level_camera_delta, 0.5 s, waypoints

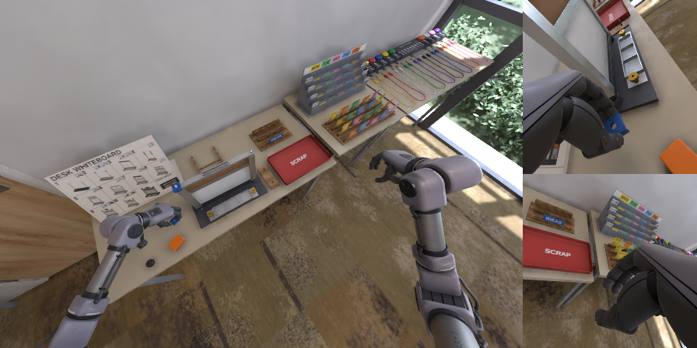R 399 538 278, 0 100 0, 0 0 100, 33, tips 15 23 124, 23 70 125, 5 71 125, -11 40 66, -27 37 59. L -384 776 168, 0 100 0, -68 0 -73, 24, tips 14 -26 124, 22 -65 125, 5 -65 125, -12 -42 56, -28 -39 51. Base. Head 0 63. Camera 885, 0 89 45, 100 0 0

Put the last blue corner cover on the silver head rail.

R500500500500500500501t500499500i500500500m500500500r500500500l500501500 L470350569501438500485t503471490i499514495m500513494r500500501l500500501 B500500500
